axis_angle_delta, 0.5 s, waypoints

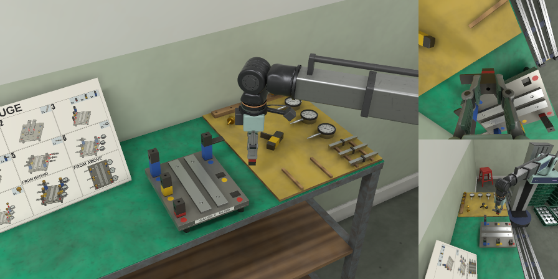R 553 -535 113, 0 0 -100, 49 87 -1, 24. Base. Camera 1103 341 926, -35 -72 -60, -89 45 -3

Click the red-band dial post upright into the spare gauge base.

position: 8.4 6.0 -0.6; rotation: 0.00 0.00 -1.00 59.3; gripper: 0.0
base: 0.0 0.0 0.0
